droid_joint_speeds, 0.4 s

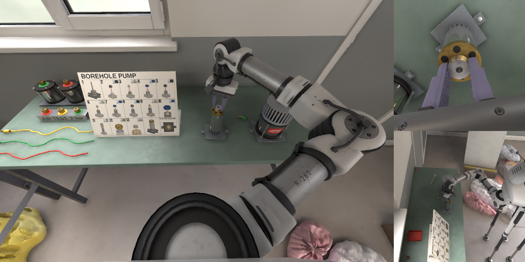R joints 64 99 -81 103 -80 96 -115, 724 -101 175, 1 0 -100, 43 90 0, 25. Torso joints 611. Base. Camera 246 -1 597, 63 -1 -77, -2 -100 0

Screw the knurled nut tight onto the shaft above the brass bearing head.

[0.01, 0.13, -0.11, 0.00, 0.10, -0.12, 2.01, 1.00, 0.000, 0.000, 0.000, 0.000]
